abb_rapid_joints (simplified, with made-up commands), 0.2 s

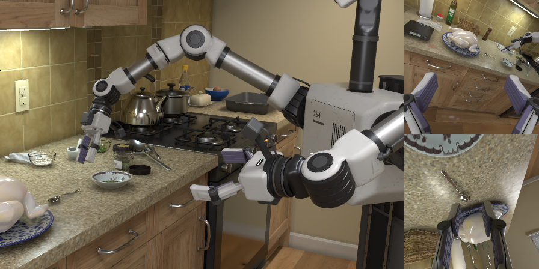R joints 127 28 71 25 -46 -66, 700 -389 109, 37 45 -81, -47 85 26, 32. L joints 150 50 96 53 -53 78, 612 355 274, 54 -82 -16, -73 -56 39, 96. Torso joints 670. Camera 966 1229 554, -35 -91 -22, -93 35 4
T_ROB_R: MoveAbsJ [127.2,28.2,71.2,25.2,-45.6,-65.8], v10, fine, tool0;
T_ROB_R: g_MoveTo 32.3;
T_ROB_L: MoveAbsJ [150.4,49.6,95.9,52.6,-52.7,78.1], v10, fine, tool0;
T_ROB_L: g_MoveTo 96.0;
Set_torso [669.9];

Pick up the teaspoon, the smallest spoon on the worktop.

T_ROB_R: MoveAbsJ [124.7,26.3,67.1,20.8,-46.7,-69.9], v100, fine, tool0;
